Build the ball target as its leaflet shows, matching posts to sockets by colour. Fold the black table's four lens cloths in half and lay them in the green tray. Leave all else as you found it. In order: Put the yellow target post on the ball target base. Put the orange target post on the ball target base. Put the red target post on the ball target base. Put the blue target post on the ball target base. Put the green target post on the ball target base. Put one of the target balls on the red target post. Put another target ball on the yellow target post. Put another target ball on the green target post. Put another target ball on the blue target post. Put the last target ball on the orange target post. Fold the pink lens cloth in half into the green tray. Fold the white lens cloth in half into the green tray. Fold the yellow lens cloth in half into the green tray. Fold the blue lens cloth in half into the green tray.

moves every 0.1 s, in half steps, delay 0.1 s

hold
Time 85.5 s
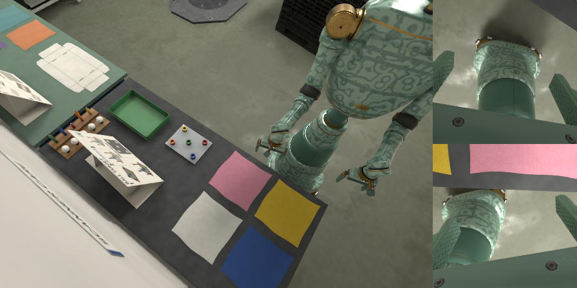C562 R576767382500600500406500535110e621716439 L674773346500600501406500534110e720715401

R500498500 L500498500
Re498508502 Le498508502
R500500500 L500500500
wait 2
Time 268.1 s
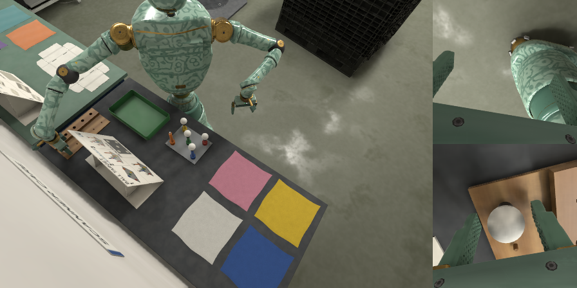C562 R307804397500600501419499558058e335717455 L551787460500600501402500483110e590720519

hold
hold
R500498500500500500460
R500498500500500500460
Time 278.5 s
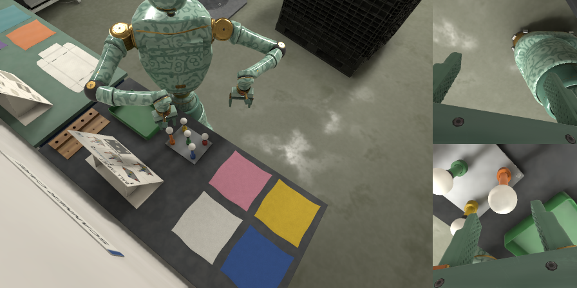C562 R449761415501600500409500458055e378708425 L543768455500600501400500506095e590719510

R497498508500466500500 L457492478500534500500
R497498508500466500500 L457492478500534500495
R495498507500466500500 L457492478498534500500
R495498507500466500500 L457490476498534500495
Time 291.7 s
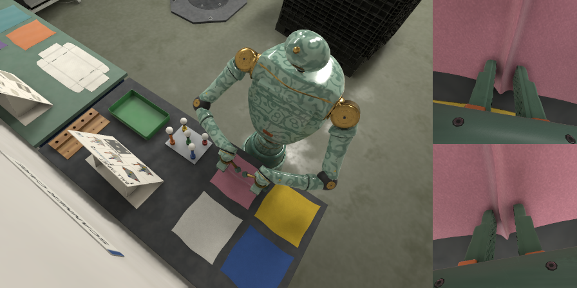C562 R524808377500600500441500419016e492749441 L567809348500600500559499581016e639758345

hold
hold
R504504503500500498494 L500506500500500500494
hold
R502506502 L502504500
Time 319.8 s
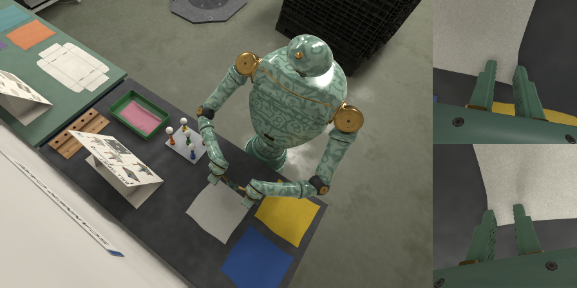C562 R513803358500600500442500419021e497749428 L555804330499600500558500581020e627754337

R462478453500500500509 L464476451500500500509
R454482447 L461482444
R454482447500500500507 L461482444498500500507
R460484450 L465482447
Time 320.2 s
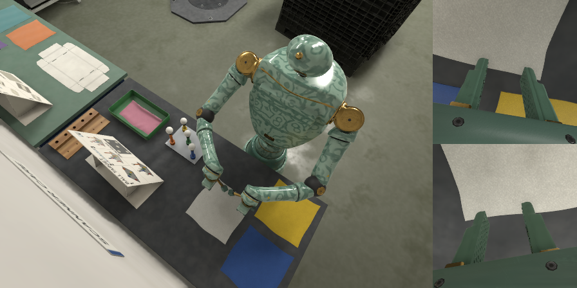C562 R506797349500600501442501419039e498744420 L548798321500600501558499581038e618748335

R463486455498500502504 L468484454500500502504
R470488464498500502500 L474488463
R478492476 L482492475
R490494488 L490494486498500500500
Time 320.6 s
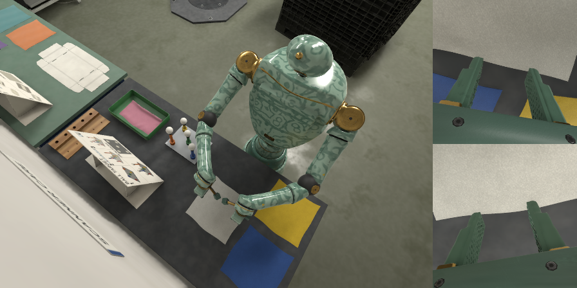C562 R497794339501600501442501418050e501737410 L540795310500600501558499581049e608740334

hold
R500498500
hold
hold
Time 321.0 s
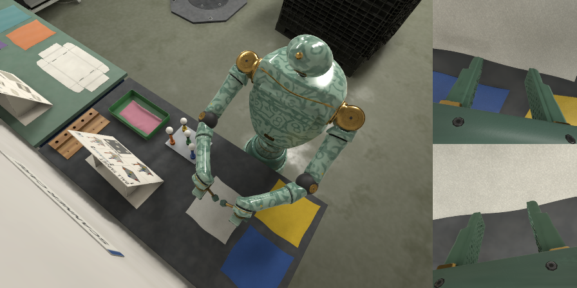C562 R497794338500600500442501419050e501737410 L539795309500600501559499581049e607739334

hold
R500510502 L500512500
R500524502 L498524498
R500536500 L496534497
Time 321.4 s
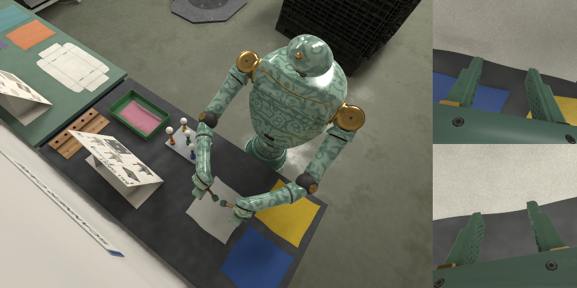C562 R496796338500600501442501419050e502737410 L539797309500600501558499581049e606740335

R500540498 L497540495
R498540500 L496540497
R500536500 L496536497498500502500
R500528500 L498528498
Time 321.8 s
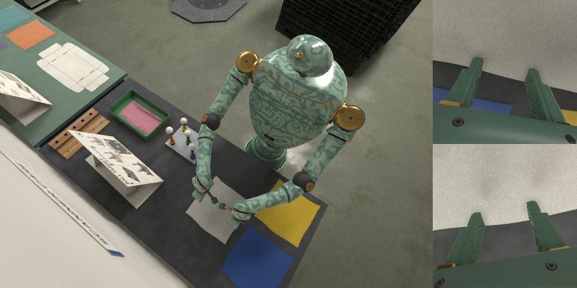C562 R496804338501600501442501419050e504739409 L539805308501600501558499581049e604740336

R500518500498502502500 L498520498
R500508500
L500502500
hold
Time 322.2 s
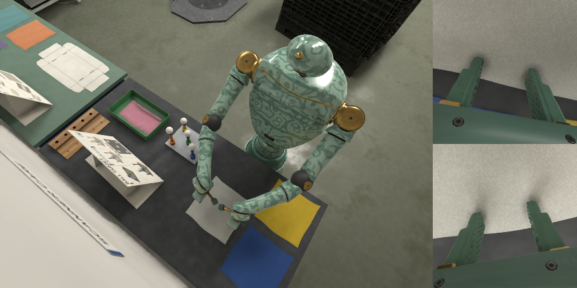C562 R496807337500600500441500419050e506740408 L538808308500600500558500581049e603740338

hold
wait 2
R500502502
R500504502 L500502500
R502506500 L500504500
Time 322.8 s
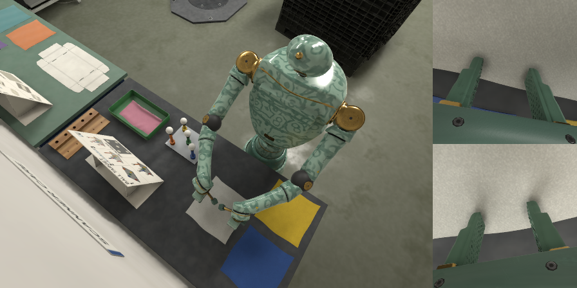C562 R496807338500600500441500419050e506740408 L538809308500600500558500581049e603741338

R502506500 L500506502
R502506500 L502506502
L500506500
L500508500
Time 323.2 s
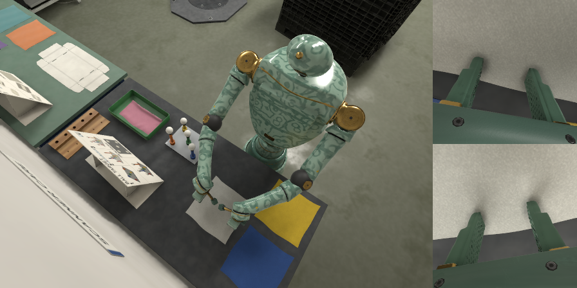C562 R496808338500600500441500419050e506740408 L538810308500600500558500581049e602740338

hold
hold
hold
L502506500
hold
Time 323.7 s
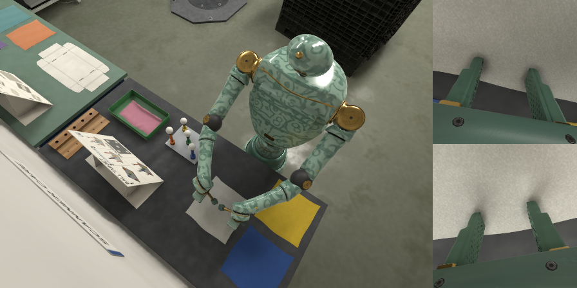C562 R496808338499600500441500419050e506740408 L538810308500600500558500581049e602740338

R502506500500500500493 L500506500500500500494
hold
hold
R500506500500500498500
